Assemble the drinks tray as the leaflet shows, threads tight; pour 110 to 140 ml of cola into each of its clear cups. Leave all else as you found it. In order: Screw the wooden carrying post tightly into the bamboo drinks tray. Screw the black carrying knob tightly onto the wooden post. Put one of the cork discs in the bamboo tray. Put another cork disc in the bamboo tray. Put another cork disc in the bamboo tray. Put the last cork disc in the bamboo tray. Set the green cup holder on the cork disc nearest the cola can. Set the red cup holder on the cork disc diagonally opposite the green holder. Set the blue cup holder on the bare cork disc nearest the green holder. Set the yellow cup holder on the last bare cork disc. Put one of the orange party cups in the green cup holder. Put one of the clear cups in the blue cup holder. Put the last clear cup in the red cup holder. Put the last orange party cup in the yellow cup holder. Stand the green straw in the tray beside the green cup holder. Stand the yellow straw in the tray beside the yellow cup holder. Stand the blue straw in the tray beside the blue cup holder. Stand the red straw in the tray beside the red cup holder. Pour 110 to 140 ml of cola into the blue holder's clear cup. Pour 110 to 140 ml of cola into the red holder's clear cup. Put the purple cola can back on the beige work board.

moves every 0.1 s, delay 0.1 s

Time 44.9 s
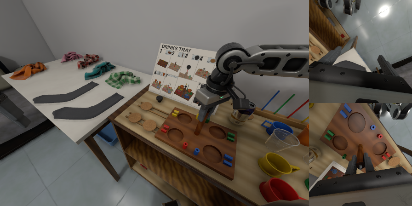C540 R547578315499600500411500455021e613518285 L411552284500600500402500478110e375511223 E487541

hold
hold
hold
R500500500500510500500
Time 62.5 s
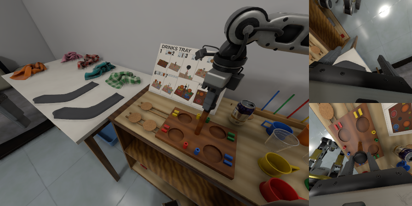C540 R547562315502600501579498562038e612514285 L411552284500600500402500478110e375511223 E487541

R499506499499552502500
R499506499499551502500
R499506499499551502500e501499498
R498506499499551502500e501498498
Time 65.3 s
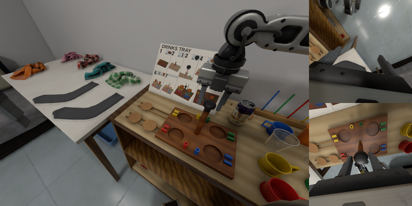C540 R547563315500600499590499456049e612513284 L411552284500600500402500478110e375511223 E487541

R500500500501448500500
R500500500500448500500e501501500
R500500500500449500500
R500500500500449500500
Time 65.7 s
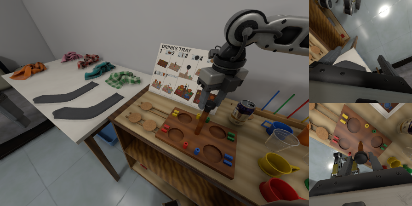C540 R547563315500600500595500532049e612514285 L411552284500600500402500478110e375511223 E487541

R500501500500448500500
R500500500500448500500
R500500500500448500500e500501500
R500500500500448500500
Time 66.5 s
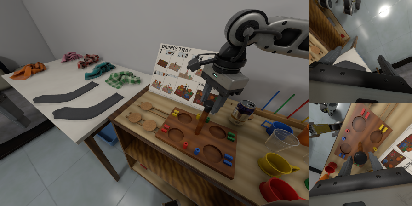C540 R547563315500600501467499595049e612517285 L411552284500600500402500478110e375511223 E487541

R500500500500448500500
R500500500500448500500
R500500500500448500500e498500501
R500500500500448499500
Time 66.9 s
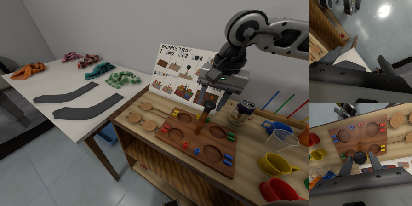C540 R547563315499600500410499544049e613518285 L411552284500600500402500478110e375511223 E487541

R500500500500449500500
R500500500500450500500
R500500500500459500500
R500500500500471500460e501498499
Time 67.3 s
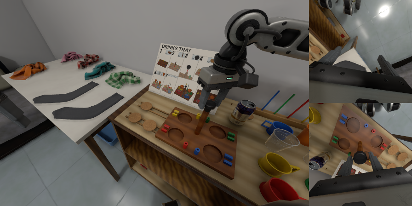C540 R547563315500600500404500471049e612519286 L411552284500600500402500478110e375511223 E487541

R500500500500485500460
R500500500500495500460
R500500500500499499490
R500500500500501500490
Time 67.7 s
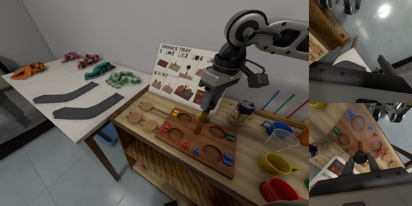C540 R547563315500600500412500452038e613518286 L411552284500600500402500478110e375511223 E487541

R500500500500508500490
R500500500500517499500
R500500500500530500500
R500500500500543500500
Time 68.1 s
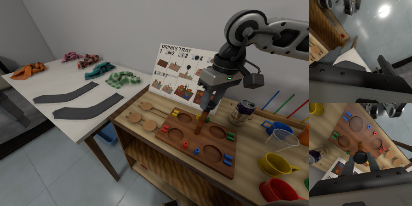C540 R547563315500600500405500469038e612518286 L411552284500600500402500478110e375511223 E487541

R500500500500549500500
R500500500500551500500e500497499
R500500500500552500500
R500500500500552500500
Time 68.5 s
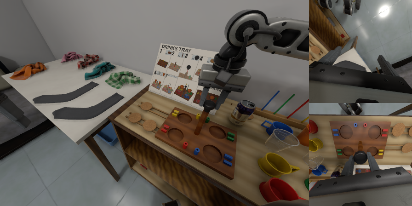C540 R547563315500600500409500542038e613518286 L411552284500600500402500478110e375511223 E487541

R499500500500552500500e500496499
R499500500500552500500
R499500500500552500500
R499500500500552500500
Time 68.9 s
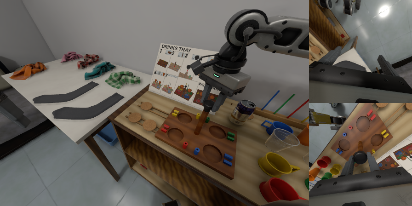C540 R547563315500600500465500594038e612516285 L411552284500600500402500478110e375511223 E487541

R499500500500552500500e500495499
R499501500500552501500
R499501500500552501500
R499501501500552500500
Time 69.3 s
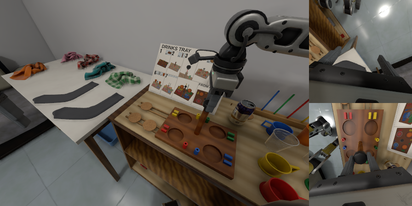C540 R547563315500600501542499591038e612515285 L411552284500600500402500478110e375511223 E487541

R499501501500552500500e500495499
R500501501500552501500
R500501501500552500500
R500501501500552500500
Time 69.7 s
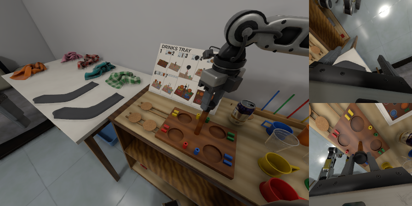C540 R547563315500600500594500534038e612514285 L411552284500600500402500478110e375511223 E487541

R500501501500552500500
R500501501500552500500e501496498
R500501501501552500500
R500501501501552500500
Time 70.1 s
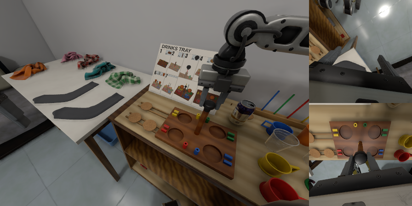C540 R547563315500600500591500458038e612513285 L411552284500600500402500478110e375511223 E487541

R500501501500551500500
R500501501500550500500e501496498
R500501500500541500500
R500501500500528500500
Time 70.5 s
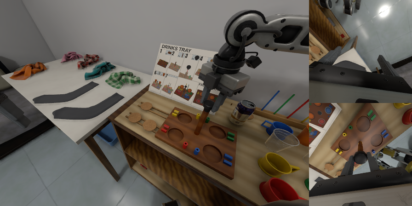C540 R547563315500600499537499407038e612512284 L411552284500600500402500478110e375511223 E487541

R500501500500515500500
R500501500500506500500
hold
hold
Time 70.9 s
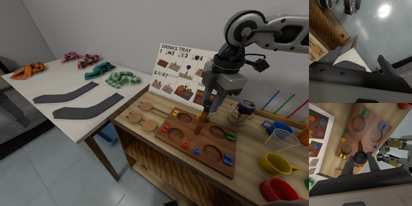C540 R547563315500600499518499402038e612512284 L411552284500600500402500478110e375511223 E487541

R501501500500499500510
hold
hold
hold
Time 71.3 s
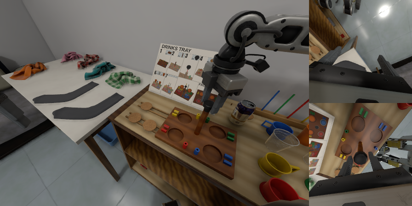C540 R547563315500600499518499402048e612512284 L411552284500600500402500478110e375511223 E487541

R499499500500497500500
R500500500500488500500
R500500500500476500500
R500500500500463500500
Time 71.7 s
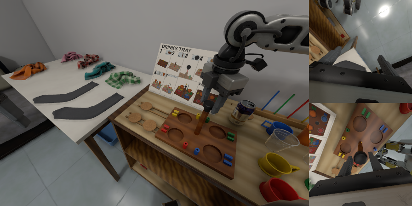C540 R547563315500600499531499405048e612512284 L411552284500600500402500478110e375511223 E487541

R500500500500454500500e501501500
R500500500500450500500
R500500500500448500500
R500500500500448500500
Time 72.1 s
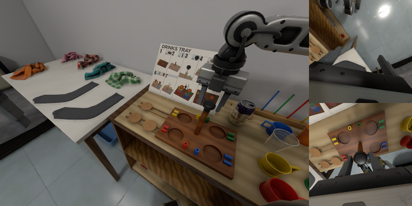C540 R547563315501600500585499447048e612513284 L411552284500600500402500478110e375511223 E487541

R500500500500448500500e502501499
R500500500500448500500
R500500500500448500500
R500500501500448500500
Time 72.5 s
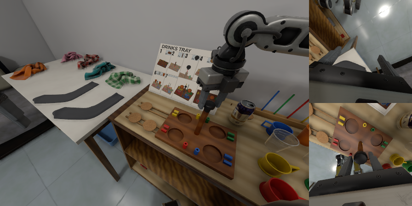C540 R547563315501600500597499523048e612514285 L411552284500600500402500478110e375511223 E487541

R500500501500449501500e501501499
R500500500500449501500
R500500500500448500500
R500500500500448500500
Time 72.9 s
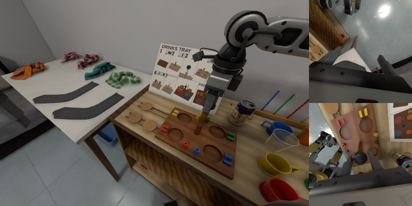C540 R547563315500600500553500585048e612515285 L411552284500600500402500478110e375511223 E487541

R500500500500448500500
R500500500500448500500e500500500
R500500500500448500500
R500500500500448500500
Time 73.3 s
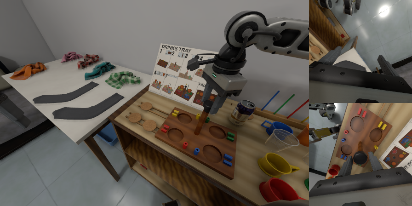C540 R547563315500600500477500597048e613517285 L411552284500600500402500478110e375511223 E487541

R500501500500449500500
R500500500500449500500
R500500500500448500500e500500500
R500500500500448500500
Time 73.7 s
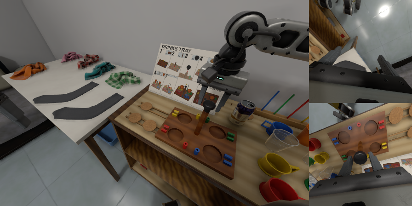C540 R547564315500600500415500553048e613518286 L411552284500600500402500478110e375511223 E487541

R500500500500448500500
R500500500500449500500
R500500500500454500500e500500500
R500500500500465500500
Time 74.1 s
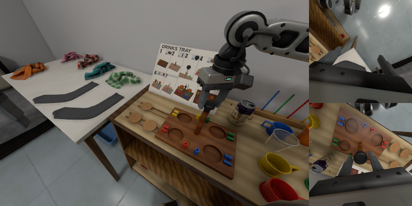C540 R547563315500600500402499479048e612519286 L411552284500600500402500478110e375511223 E487541

R500500500500478500460
R500500500500490500460
R500500500500498500490
R500500500500500500490
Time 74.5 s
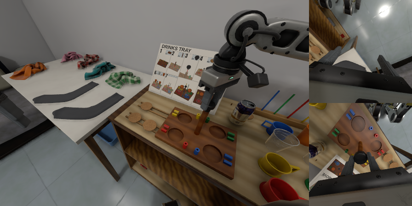C540 R547563315500600500412499452038e612519286 L411552284500600500402500478110e375511223 E487541

R500500500500504500490
R500500500500512500500
R500500500500523500500
R500500500500537500500
